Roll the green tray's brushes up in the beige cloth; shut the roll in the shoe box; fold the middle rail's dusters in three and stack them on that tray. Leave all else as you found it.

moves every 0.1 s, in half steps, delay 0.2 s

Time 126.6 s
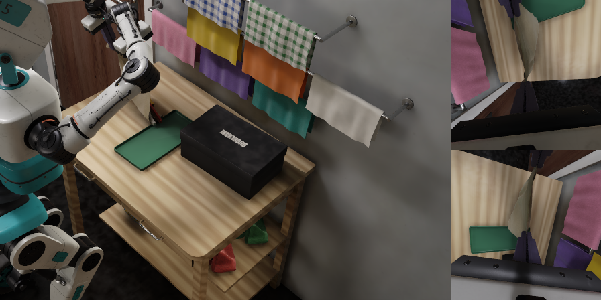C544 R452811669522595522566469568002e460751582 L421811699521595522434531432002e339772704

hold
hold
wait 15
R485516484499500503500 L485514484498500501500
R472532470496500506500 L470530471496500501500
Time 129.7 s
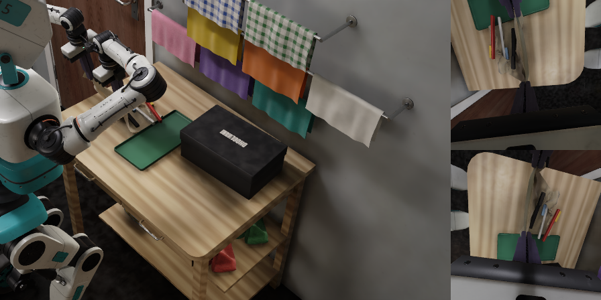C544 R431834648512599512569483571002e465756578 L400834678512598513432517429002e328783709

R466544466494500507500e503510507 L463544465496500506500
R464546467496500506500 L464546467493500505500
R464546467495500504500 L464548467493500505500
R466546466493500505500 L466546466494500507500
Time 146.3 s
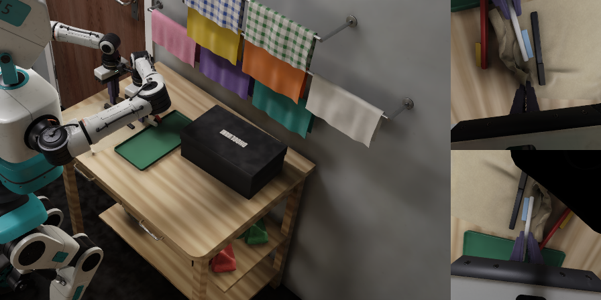C544 R449862661499600500559500581010e468777589 L419868689500600499430499428003e346798704

R477484485500506500500
R475486484498506501500
R475486484498506501500
R477486485500506500500
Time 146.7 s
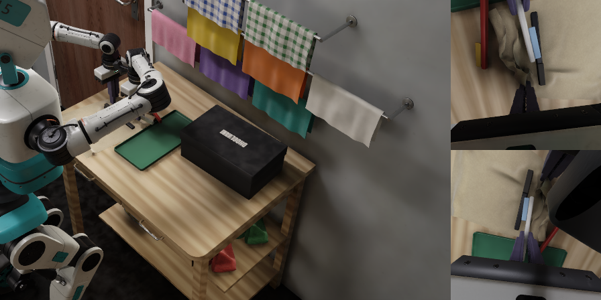C544 R445858658500600500561500579010e468773588 L419868689500600499430499428003e346798704

R486490490
hold
hold
hold
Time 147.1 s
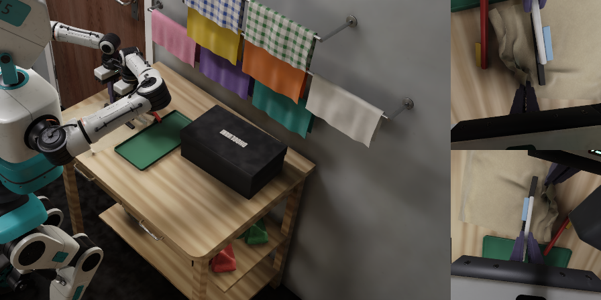C544 R441856655500600500564500577010e468771587 L419868689500600499430499428003e346798704

L500498500502500499509
L500498500502500499522
L500498500
L500494500500500500525
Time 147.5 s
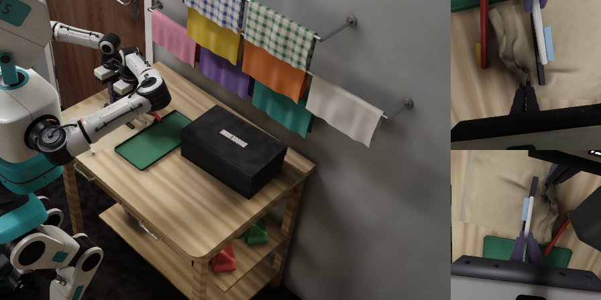C544 R441856655500600500564500577010e468771587 L419868689500600500430500428003e346798704

L498482501
L497470503500500500503
L497462503
L494462502
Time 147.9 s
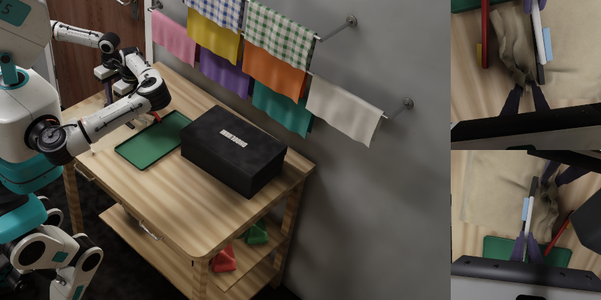C544 R441856655500600500564500577010e468771587 L419865689500600500431500428032e345797704

L473464502
L449466502500500500504
L437468502
R500500500 L437468502
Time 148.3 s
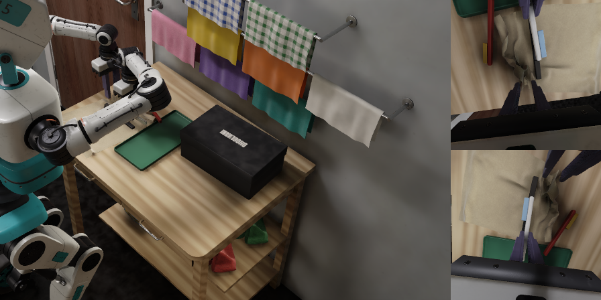C544 R441856655500600500564500577010e468771587 L415857690500600500430500428036e340793707

L437466502
L436466501498500501503
L436468501e441480507
Re500500500 L441470501
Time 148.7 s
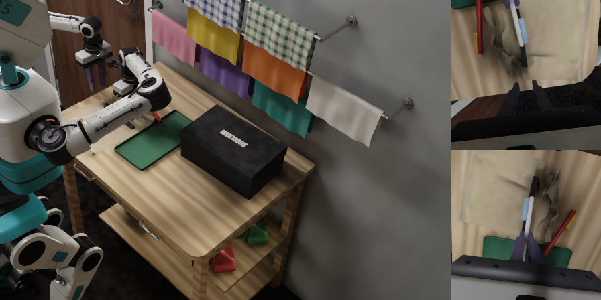C544 R441856655500600500564500577010e468771587 L401849690501600501431501428039e326791710

L464480501
L489492500501500502500
hold
hold
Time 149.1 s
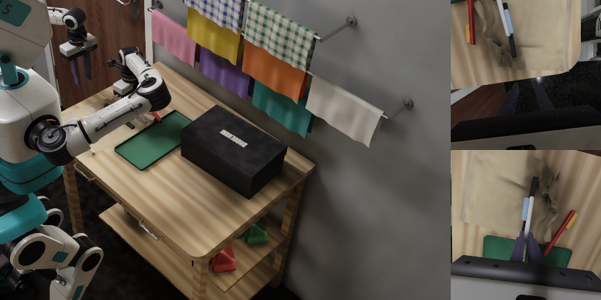C544 R441855655500600500564500577010e468771587 L391844690501600500431501428038e319787710

R471502498500504500500
R444504498500508500500
R433504498500508500500
R432504496500508500500e479488525
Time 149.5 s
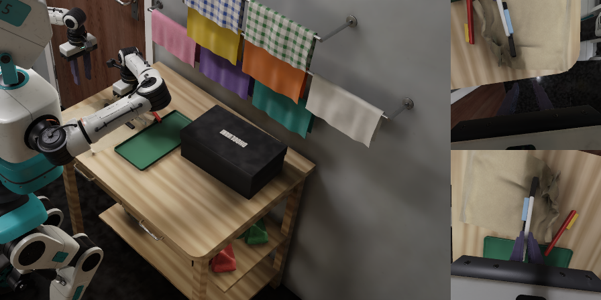C544 R437856655500600500565500576010e466771589 L391844690500600501431500428038e319787710

R432506496500508500500e476486528
R432506496501508502500e476490528 Le500508500
R433504498499508503500
R437506496499508503500
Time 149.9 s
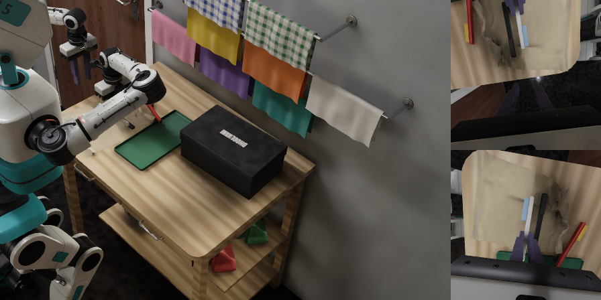C544 R422857654500600500570499571010e461768595 L391844690500600501431501428038e319788710

R459514498500506500500
R482522498
R495526498
R496528500
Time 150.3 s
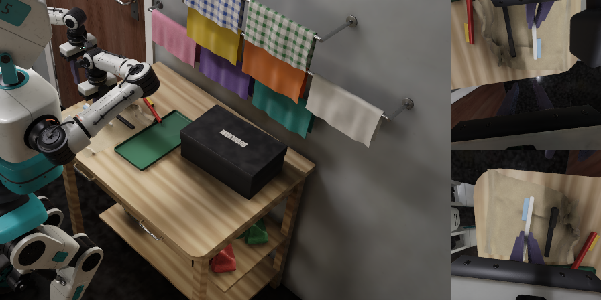C544 R411860653500600500574500568010e458769599 L391844690500600501431500428038e319788710

R496528500
R496524500
R498514501
hold
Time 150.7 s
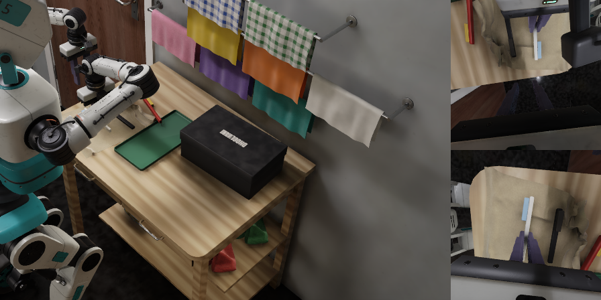C544 R411866653500600500574500568010e458772601 L391844690500600501431500428038e319788710

R500500500
hold
R500500500500500500512
hold
R500498500500498500514
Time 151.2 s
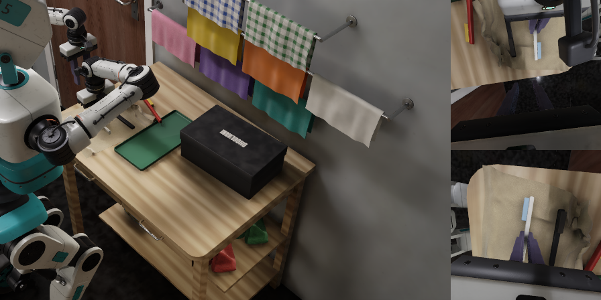C544 R410867653500600500573500568010e458773601 L391844690500600501431500428038e319788710

R500482500
R500464500e497476493
R500454500
R502456499500502500500
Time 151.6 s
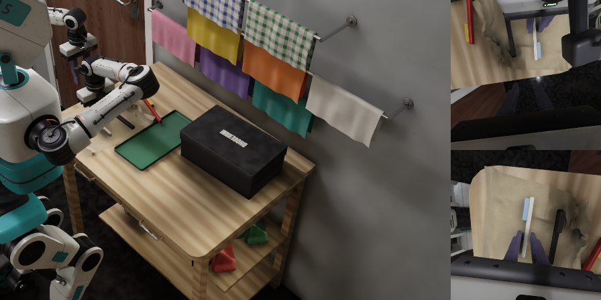C544 R410863653500600500573500568024e458770600 L391844690500600501431500428038e319788710

R508472503498516501500
R514490508497530499500
R518498508499536498500
R518500508500538500500
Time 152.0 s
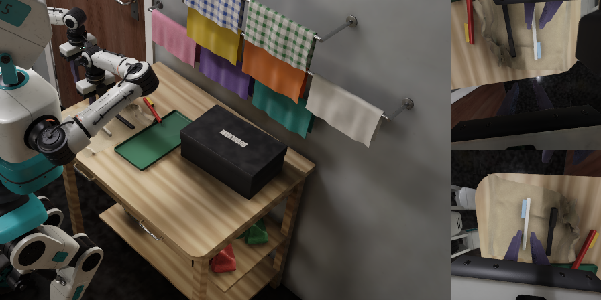C544 R412857654500600500580500560024e457767599 L391844690500600501431500428038e319788710

R519498510500538500500e497492499 L500500500
R519498510497538499500e496490500
R519498510499538498500e494492502
R518498508499536498500
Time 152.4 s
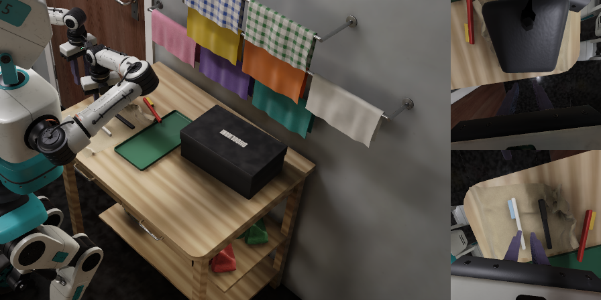C544 R416856656500600499594500534024e457766598 L391844690500600501431501428038e319788710

R516498509500536500500
R516498509500538500500
R518498508499538498500
R518498508499536498500
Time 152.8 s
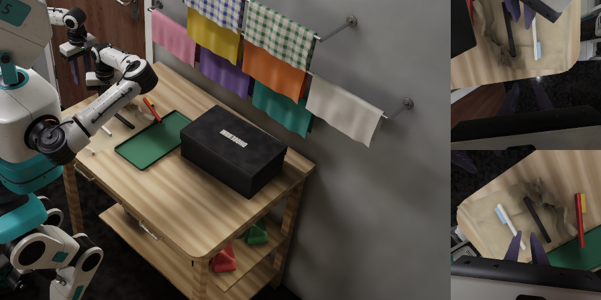C544 R420856658500600499600500506024e457765598 L391844690500600501431500428038e319788710

R516498509499536498500e494492502
R519498510499538498500e494492502
R519498510500536500500e496494501
R518500508500536500500
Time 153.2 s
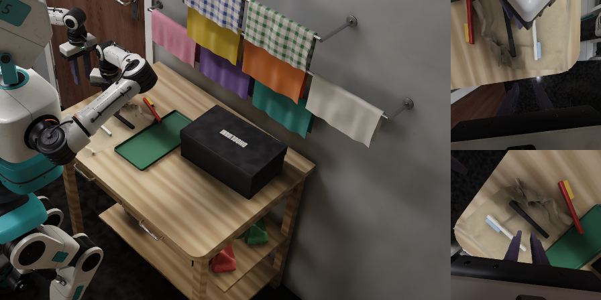C544 R423855660501600498598498478024e456764599 L391844690500600501431501428038e319788710

R518498508499538498500
R516498509499538498500
R516500509499536498500
R519500510501536497500
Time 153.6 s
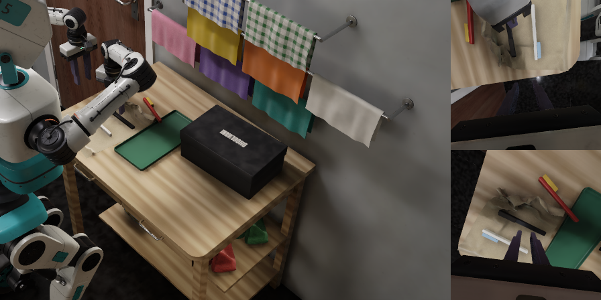C544 R427855662501600497587497452024e455764599 L391844690500600501431500428038e319788710

R519500510501536497500
R518498508499538498500e493494503
R518500508499538498500e493494503
R517500511501536497500e493496505 L500500500
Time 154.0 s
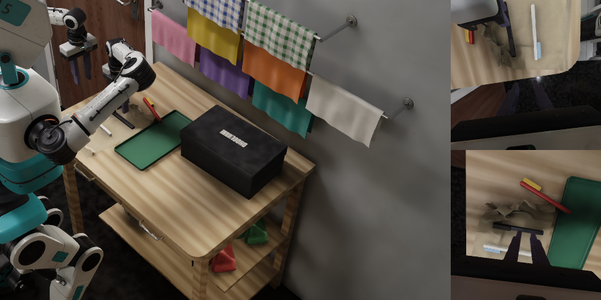C544 R431855664502600496570496429024e454763600 L391844690500600501431500428038e319788710

R516500509499536498500e495498504
R518500508499536498500e495500504
R518500508501536497500e497500503
R519500510501538497500e495498504
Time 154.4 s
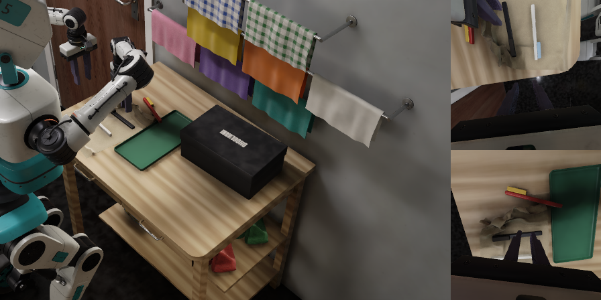C544 R435855666502600495548495412024e453763601 L391844690500600501431501428038e319788710

R519500510501538497500e494500507
R518500508499536498500e494502507
R518500508499536498500e496504506
R516502509501536497500e494500507
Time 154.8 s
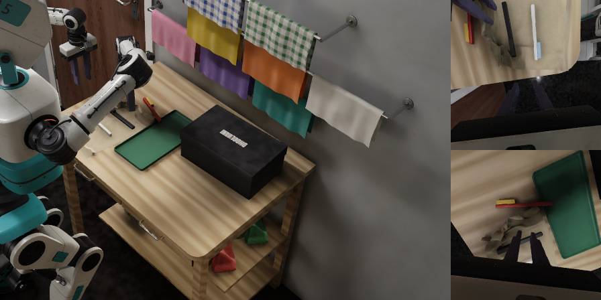C544 R439855668503600495521494402024e452763602 L391844690500600501431500428038e319788710

R517502511501536497500
R519500510501538497500
R518502508501538497500
R516502509501536497500e506516504
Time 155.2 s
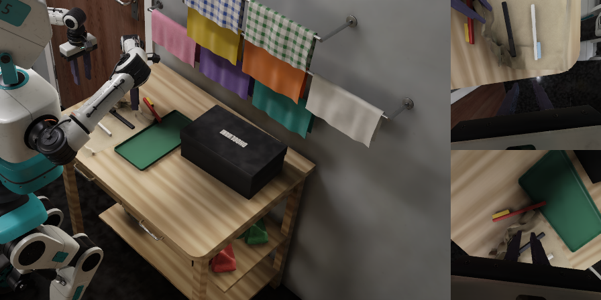C544 R443855670503600494493495400024e451764603 L391844690500600501431501428038e319788710

R516502509499536498500
R520502507499538498500
R518502508501536497500
R519502510501536497500
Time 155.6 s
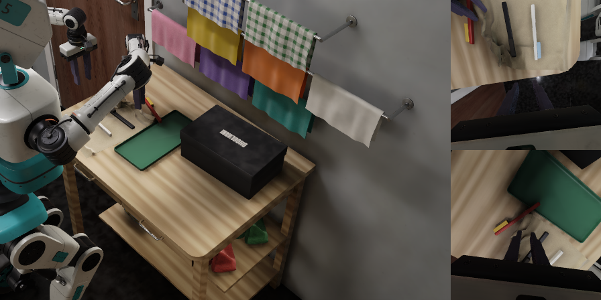C544 R447856672503600494465495406024e451767605 L391844690500600501431500428038e319788710

R519502510500538496500e502520506
R518502508500538496500e502518506
R518504508501536497500e497510508
R517502511501536497500
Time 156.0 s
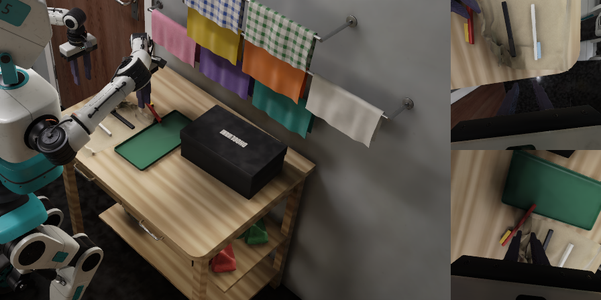C544 R451856674503600493440496420024e451770606 L391845690500600501431500428038e319788710

R517502511501536497500
R518502508500536496500
R518504508500536496500
R516502509501534497500
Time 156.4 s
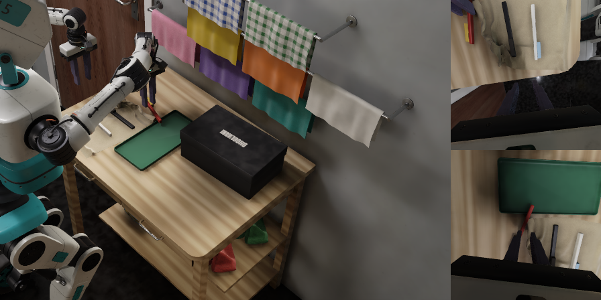C544 R455857676504600493421498439024e450772608 L391844690500600501431500428038e319788710

R510500505501522497500
hold
hold
R500512500500500500497
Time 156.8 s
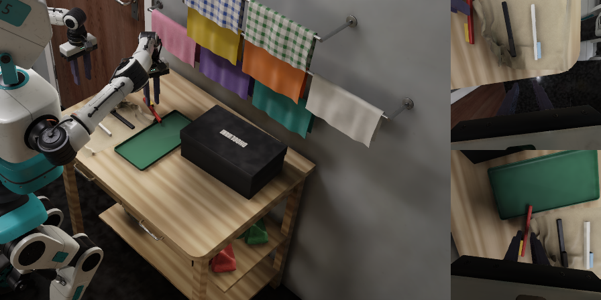C544 R457857677504600492411500454024e449773609 L391844690500600501431501428038e319788710

R502524499
R502530499
R502528499500500500495
R501528497
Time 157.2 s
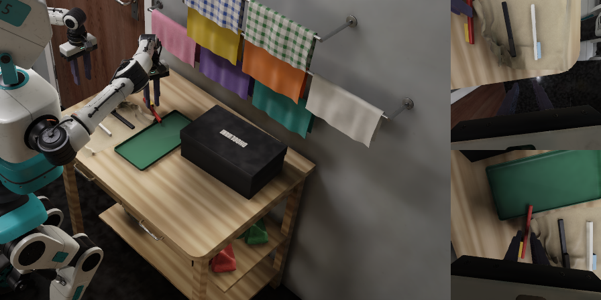C544 R457861677504600492411500454021e449775609 L391844690500600501431500428038e319788710

R501526497e501508502
R502516499e498502501
hold
R500500500
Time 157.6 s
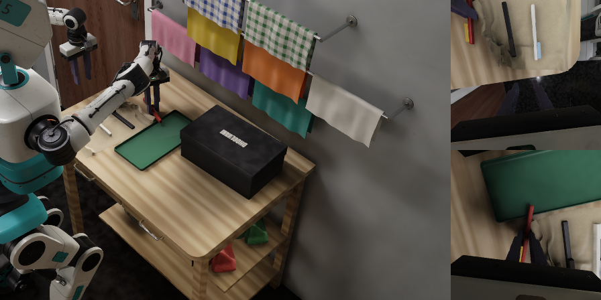C544 R457866677504600492411500454019e449777610 L391844690500600501431500428038e319788710

R500500500500500500481
hold
hold
hold
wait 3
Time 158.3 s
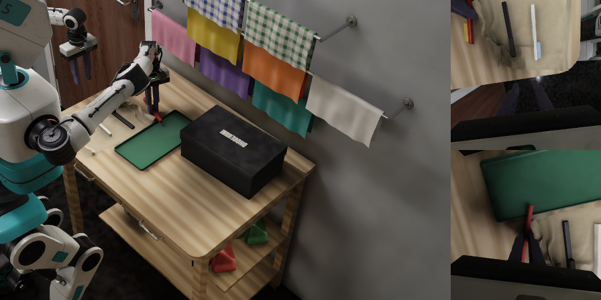C544 R457866677504600492411500454010e449777610 L391844690500600501431500428038e319788710

hold
R500478500
R500456500
R500446500
R499452498501496502500
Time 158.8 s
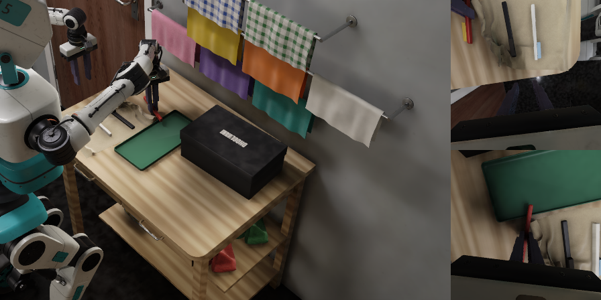C544 R457861677504600493411500454010e449775609 L391844690500600501431500428038e319788710

R492470497499484503500
R484490491499470503500e502484493
R479500491499464503500
R479500491499464503500
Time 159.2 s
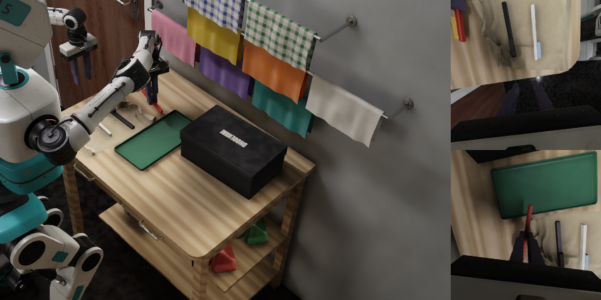C544 R455855676504600493418499443010e450771607 L391844690500600501431500428038e319788710

R480498493500462504500
R479500491500462504500
R479500491499464503500
R479500491499464503500
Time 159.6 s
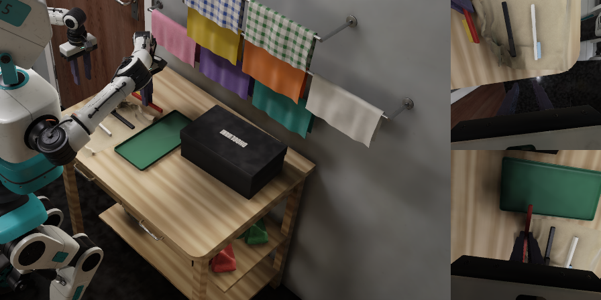C544 R451855674503600493437497422010e452769605 L391844690500600501431500428038e319788710

R478500491500464504500e503490492
R479500491500462504500
R479498491499462503500
R479500491501464502500
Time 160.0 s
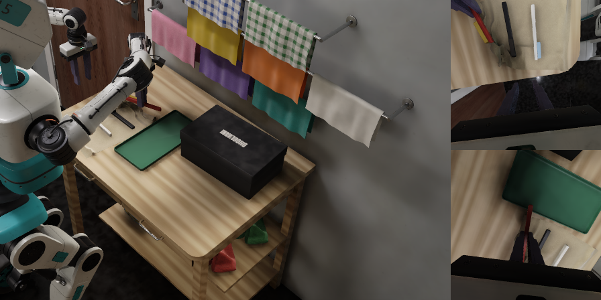C544 R447855672503600494461495408010e453768604 L391844690500600501431500428038e319788710

R479500491501464502500
R479500491499464503500
R479500491499462503500
R479500491499462503500
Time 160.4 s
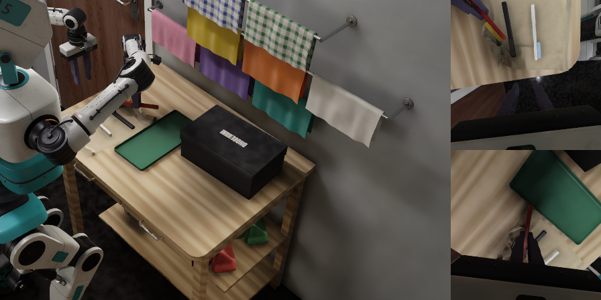C544 R442855670503600495488495401010e454767602 L391844690500600501431500428038e319788710

R480500493499464503500e500494496
R479500491499464503500
R479500491501464502500
R479500491501464502500
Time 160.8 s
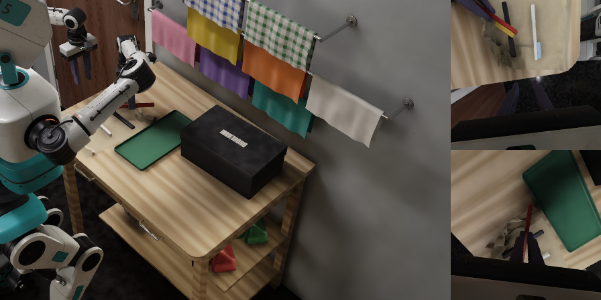C544 R438855668503600495517495402010e455766601 L391844690500600501431500428038e319788710

R479500491500462504500
R479500491499462503500
R479502491499464503500
R479500491501464502500e499496498
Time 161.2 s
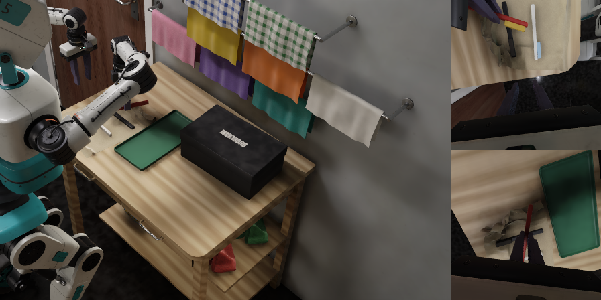C544 R433855666502600496544495410010e456767600 L391844690500600501431500428038e319788710

R479502491501462502500
R479500491501462502500
R479500491499464503500
R479502491499464503500
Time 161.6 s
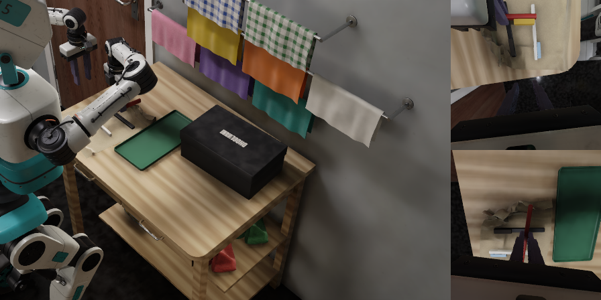C544 R429855664502600497567497426010e456767600 L391844690500600501431500428038e319788710

R479502491501464502500
R479502491501464502500
R479500491501462502500e498496501
R479502491500462500500
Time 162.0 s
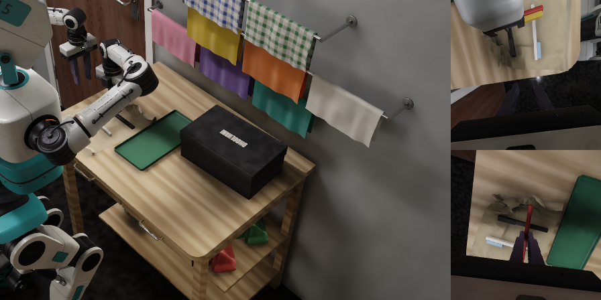C544 R424855662501600497585498447010e457768599 L391844690500600501431500428038e319788710

R479502491500464500500
R478502491501464502500
R479502491501462502500
R479502491501462502500
